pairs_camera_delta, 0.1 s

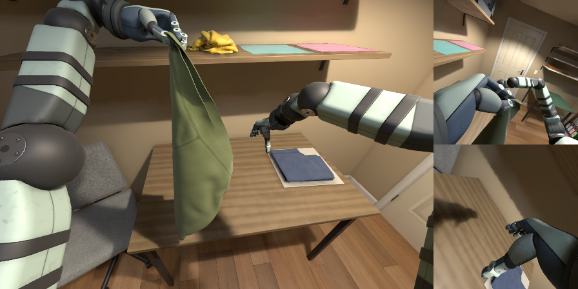R 156 -10 583, 0 79 62, -34 -58 74, 81, tips 13 -11 103, 18 89 104, 3 90 105, -10 90 102. L -69 -179 275, 57 73 -37, -80 38 -47, 0, tips 10 -32 105, 18 -41 105, 3 -42 106, -11 -38 102. Base. Head -5 38. Camera 1514, 0 -79 -62

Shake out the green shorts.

R: position x=+0 y=+0 z=+0 thumb thumb_x=+0 thumb_y=+0 thumb_z=+0 index index_x=+0 index_y=+1 index_z=-1 middle middle_x=+0 middle_y=+1 middle_z=+0 ring ring_x=+0 ring_y=+0 ring_z=+0 | L: position x=+0 y=+0 z=+0 rotation rx=+0.0 ry=+0.0 rz=+0.1 thumb thumb_x=+8 thumb_y=-34 thumb_z=-18 index index_x=-3 index_y=+20 index_z=-11 middle middle_x=+1 middle_y=+12 middle_z=-7 ring ring_x=+0 ring_y=+0 ring_z=+0 | base forward=+0 left=+0 turn_left=+0.0
